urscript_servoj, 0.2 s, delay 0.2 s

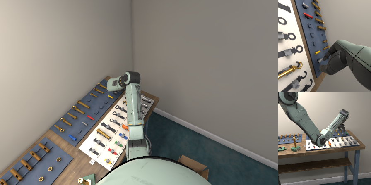R joints -21 26 96 31 -88 -83, 640 324 79, 49 8 -87, -20 98 -2, 10, tips 19 35 149, 21 77 150, 8 53 90, -14 48 79. Torso joints 625. Base. Camera 105 21 752, 63 18 -76, 27 -96 0
servoj([-0.3675, 0.4608, 1.6689, 0.5398, -1.5345, -1.4427])
rq_move(232)
set_thumb([0.019, 0.035, 0.149])
set_index([0.021, 0.077, 0.150])
set_middle([0.008, 0.053, 0.090])
set_ring([-0.014, 0.048, 0.079])
set_torso([0.625])
set_base([0.000, 0.000, 0.0000])

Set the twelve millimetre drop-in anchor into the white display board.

servoj([-0.3004, 0.6365, 1.3279, 0.8033, -1.7215, -1.9921])
rq_move(233)
set_index([0.020, 0.077, 0.150])
set_middle([0.007, 0.052, 0.090])
set_ring([-0.014, 0.049, 0.079])
set_base([0.000, 0.000, -0.0001])
